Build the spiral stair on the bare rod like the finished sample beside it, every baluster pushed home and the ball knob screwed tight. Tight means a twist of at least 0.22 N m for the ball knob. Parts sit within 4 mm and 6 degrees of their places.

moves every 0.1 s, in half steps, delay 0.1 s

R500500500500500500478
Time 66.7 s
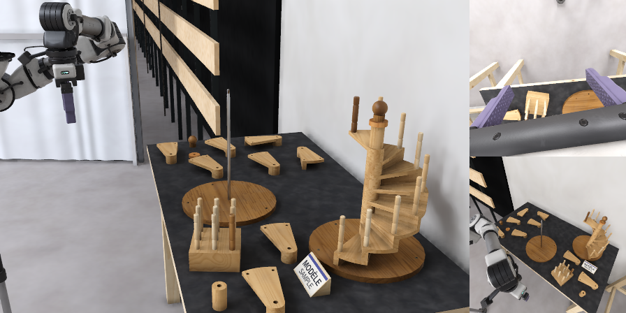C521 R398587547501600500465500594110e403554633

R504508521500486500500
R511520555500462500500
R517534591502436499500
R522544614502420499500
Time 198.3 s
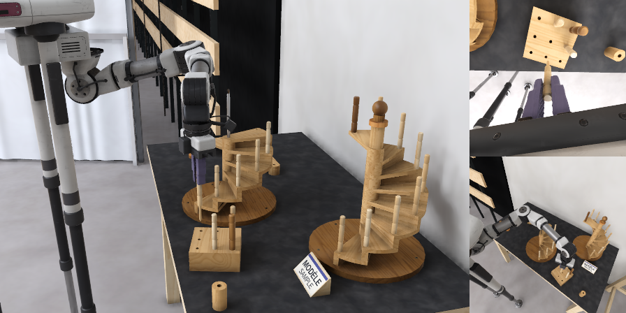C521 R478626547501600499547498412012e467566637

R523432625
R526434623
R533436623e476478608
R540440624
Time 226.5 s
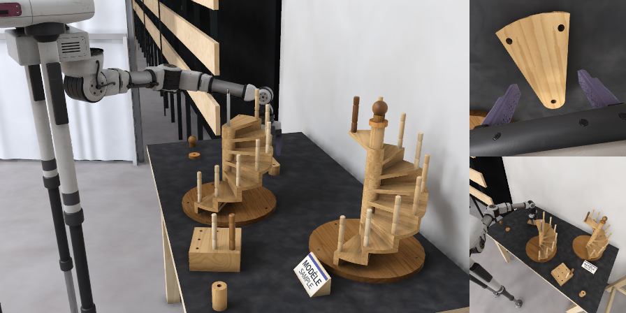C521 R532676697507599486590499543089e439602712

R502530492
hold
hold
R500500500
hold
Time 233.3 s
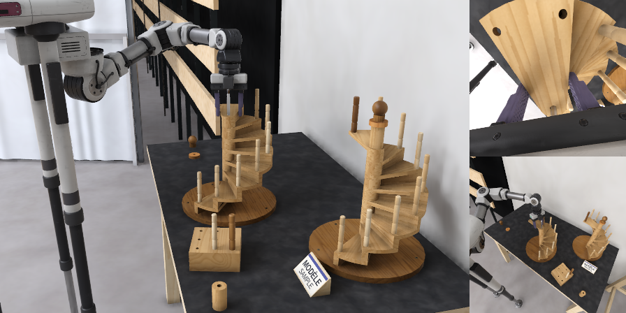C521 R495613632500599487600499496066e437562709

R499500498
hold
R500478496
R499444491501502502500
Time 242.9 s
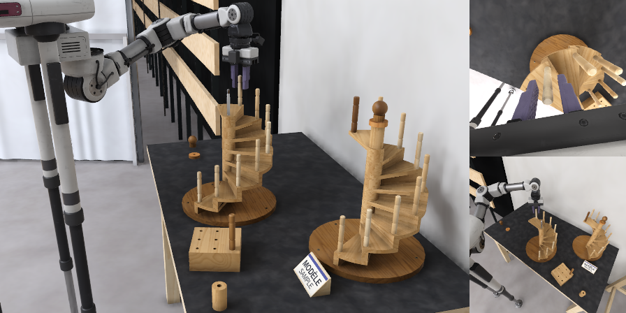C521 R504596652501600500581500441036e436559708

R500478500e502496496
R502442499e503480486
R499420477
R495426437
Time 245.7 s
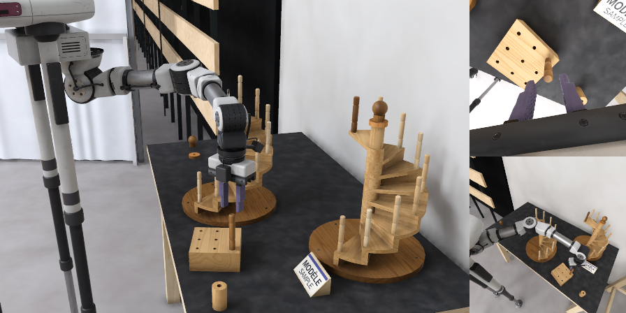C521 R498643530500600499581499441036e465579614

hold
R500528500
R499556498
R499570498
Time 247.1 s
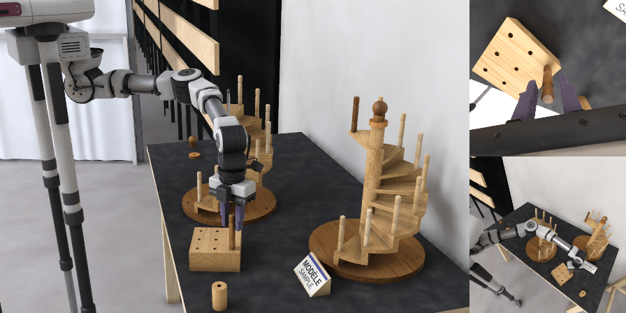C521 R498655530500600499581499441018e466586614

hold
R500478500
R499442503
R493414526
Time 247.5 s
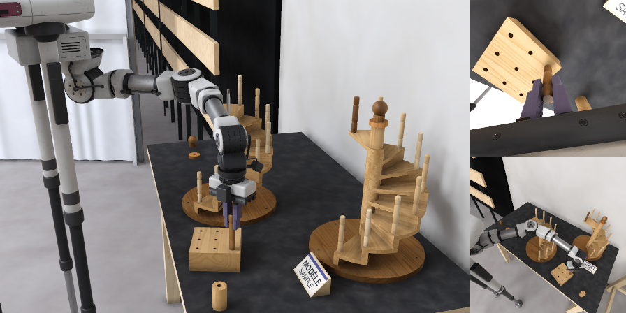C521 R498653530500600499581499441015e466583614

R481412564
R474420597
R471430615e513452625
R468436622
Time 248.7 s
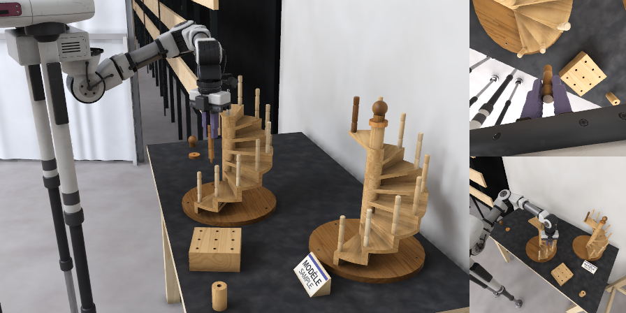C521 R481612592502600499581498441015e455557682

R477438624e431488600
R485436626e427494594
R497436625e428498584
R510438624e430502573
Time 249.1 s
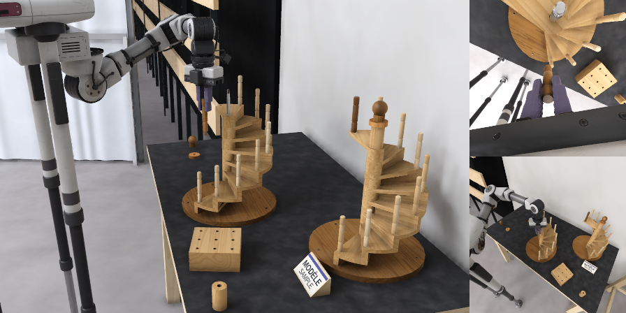C521 R477599616501600500581499441015e441555701

R523440623e439504560
R537442621e451506545
R547444619
R546464599
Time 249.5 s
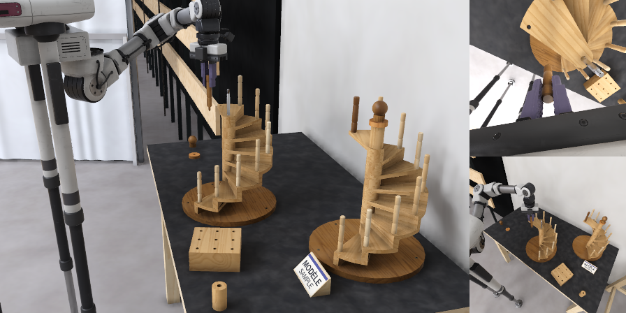C521 R481587640501600500581499441015e430556711

R535498570
R520520539
hold
hold
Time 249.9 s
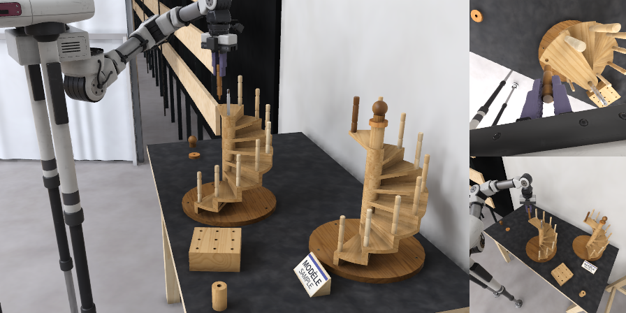C521 R487586653500600500581500441015e428558714

R500500500
hold
R501502502
R501514502
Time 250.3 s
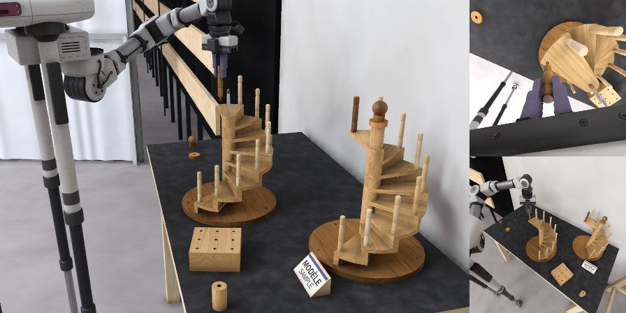C521 R487587653501600500581499441015e428558714

R501528502
R501532502
R500528500
R500526500
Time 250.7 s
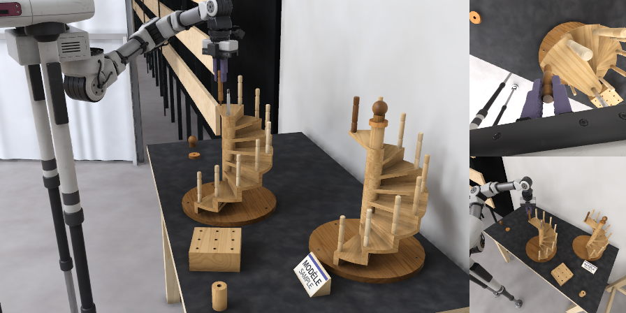C521 R488591653501600500581500441015e427561715

R499524498
R500516500
hold
R500508500
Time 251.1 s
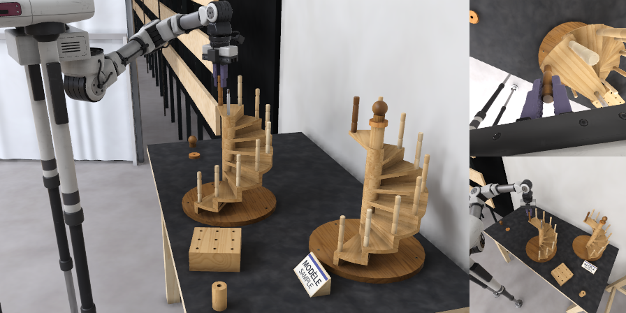C521 R488594653501600500581499441015e427562716

hold
hold
R500508500503500501519
hold
hold
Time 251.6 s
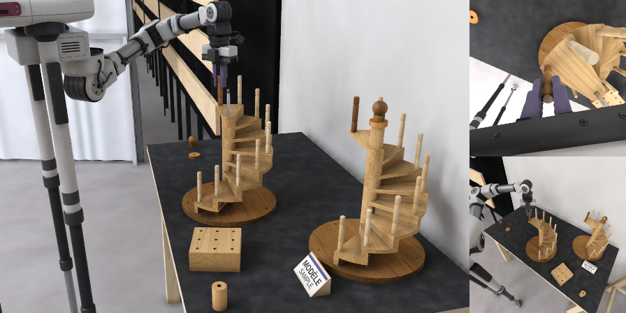C521 R487595653501600501581500441016e427561716

R501508502500500500500
hold
hold
R501480497
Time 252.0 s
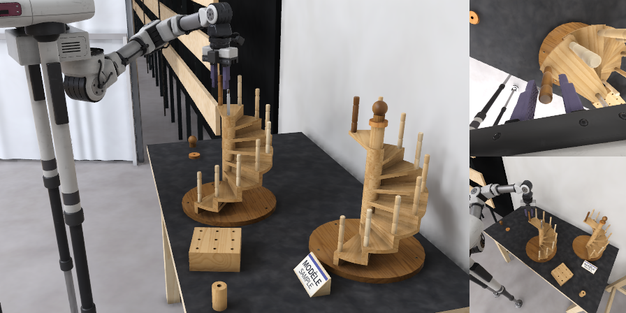C521 R488596653501600501581500441034e427562716

R502446499e504480488
R499420479
R494418445
R489444408
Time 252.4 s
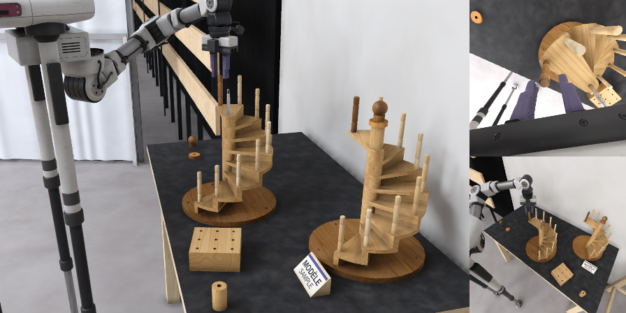C521 R487583649501600501581500441034e430555711

R487480383
R487514378
R487532383
R490532414e542500457
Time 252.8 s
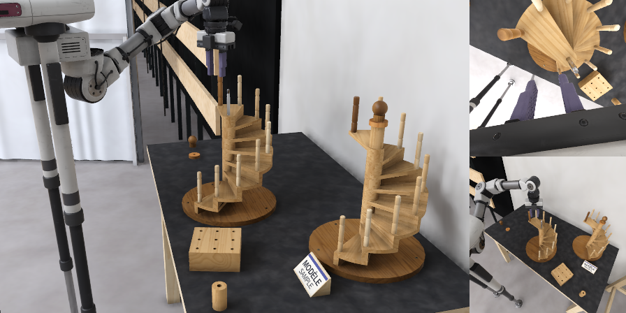C521 R485583625501600501581500441034e439549699

R495518456
hold
hold
hold
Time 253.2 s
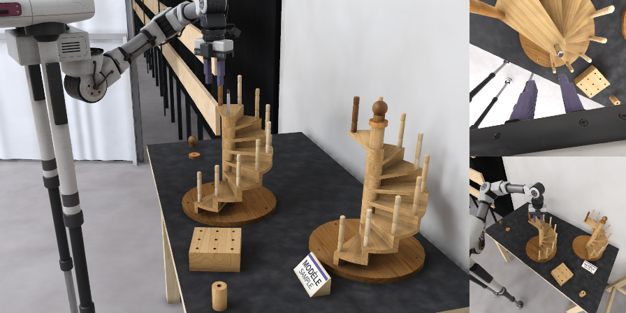C521 R484585620501600501581500441034e442550696

hold
B501499496
B502494483
B504487466
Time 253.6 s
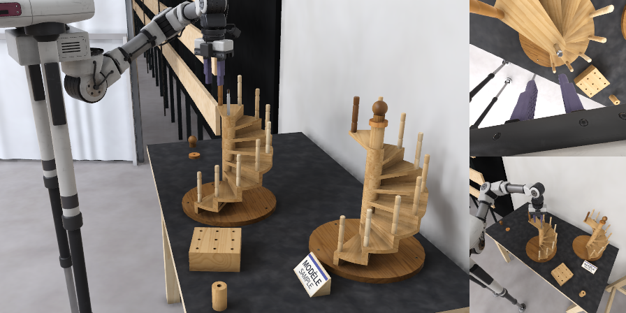C521 R484585618501600500580499440034e444550694

B506480449
B507476438
R501502497 B507475432
B506476434
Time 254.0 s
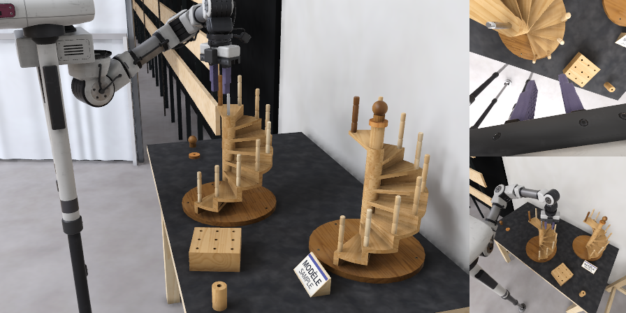C521 R490585586501600500569500428034e462550669

B505478442
B504483456
B503490473
hold
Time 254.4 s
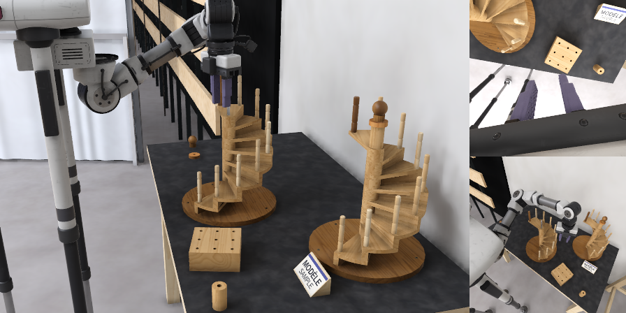C521 R490585559501600501559500419034e473550645

hold
hold
hold
hold
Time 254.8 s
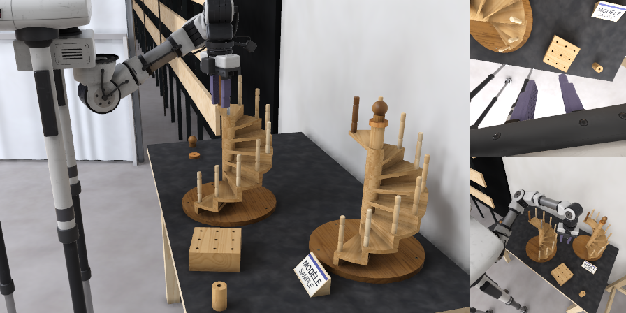C521 R490585560501600500559500419034e473550645

hold
hold
R499524477500500500536
R501552450
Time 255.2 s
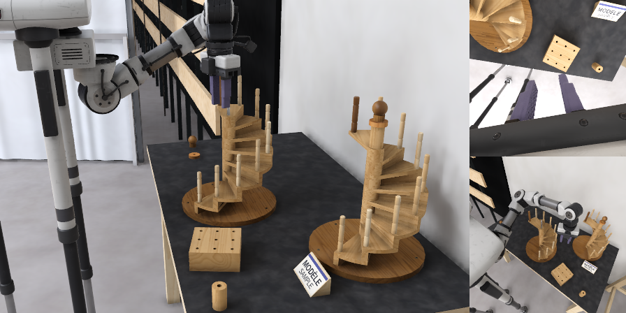C521 R490586559501600500559500420034e474550644

R500580425
R500590415
R499596408
R499598408e534544419
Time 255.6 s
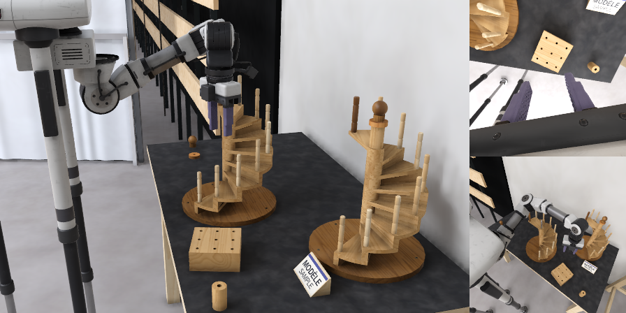C521 R490603542501600501559500419065e480555631

R499598408
R499598408
R501598407
R501598407
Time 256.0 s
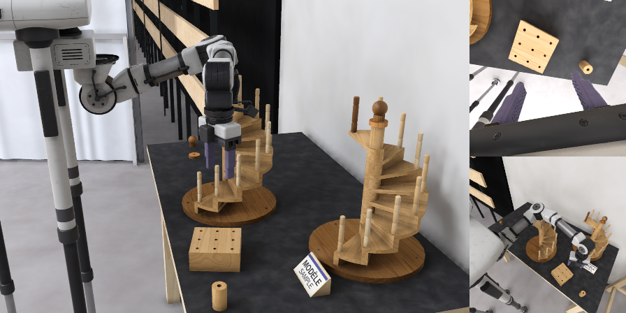C521 R490623524501600501559500419070e485565614

R501598407
R501598407
R501598407
R501598407
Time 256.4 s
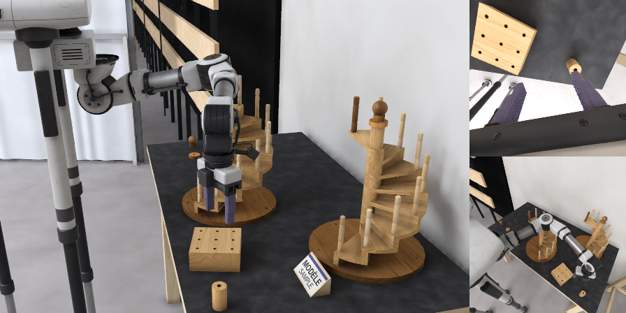C521 R490642506500600501559500419070e486575595

R498598411
R500598422
R502588447497500499500
R502574473
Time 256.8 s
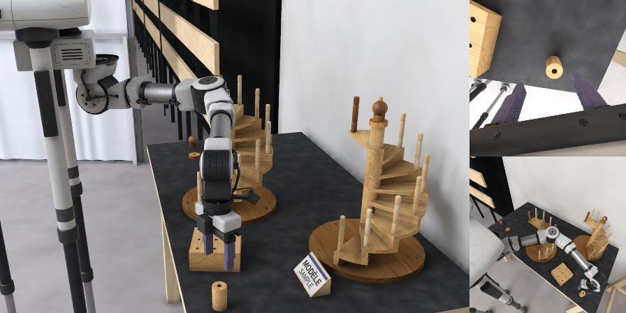C521 R490661491500600500559500419070e482587579

R502542492
hold
R502500499
hold
hold
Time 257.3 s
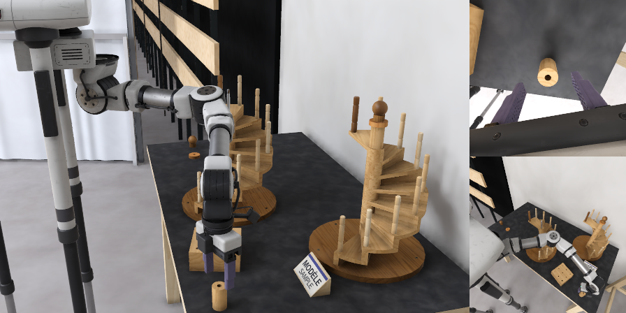C521 R490667489500600499559499420070e482590578

R500530500
R500556500
R500566500
R500550500
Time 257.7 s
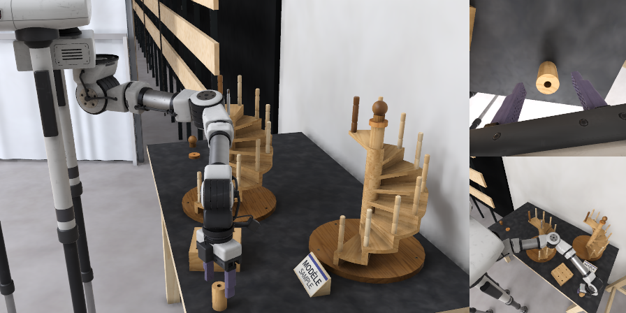C521 R490675489500600499559499420070e481595577

R501528502
R500510500
hold
hold
hold
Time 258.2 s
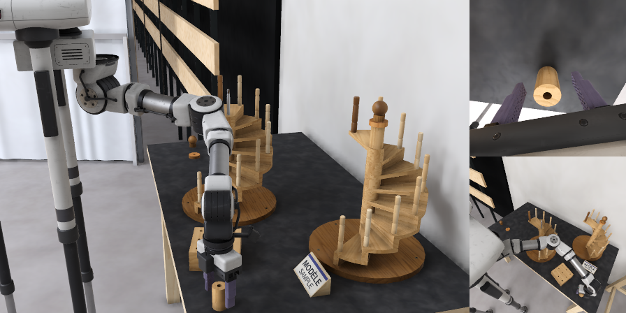C521 R490679489500600499560499420070e481597576

R500500500500500500460
R500500500500500500460
R500500500500500500460
hold
R500500500500500500460
R500500500500500500460
R500500500500500500465
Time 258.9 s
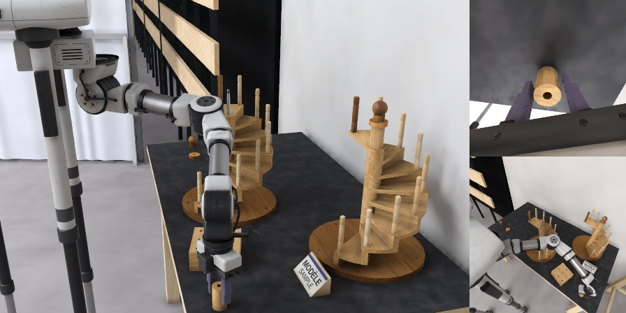C521 R490679489500600499559499420033e481597576

hold
R500494500
R501464502
R502428506
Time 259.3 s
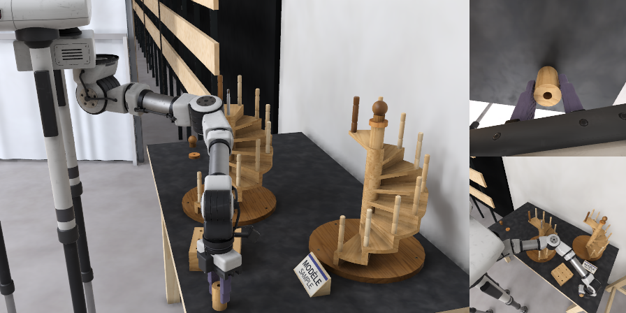C521 R490677489500600499559499420033e481596577

R502396522
R501384542
R503388564
R502402586
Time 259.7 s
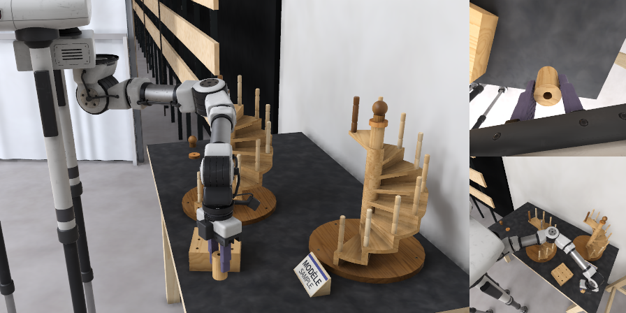C521 R491655497501600499559498420033e485583586

R503416602e520452606
R504426611
R505430616
R505432616
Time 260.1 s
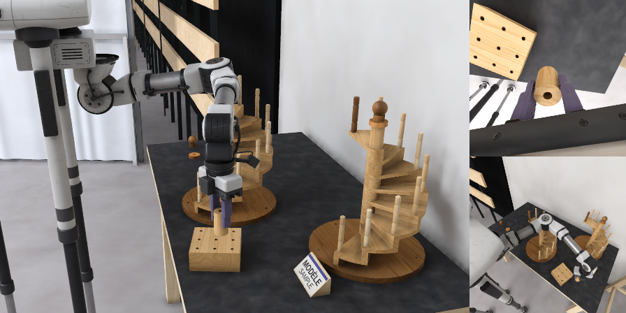C521 R491640518501600499559498420033e487573608

R505430616
R505432616
R505430616
R505432616
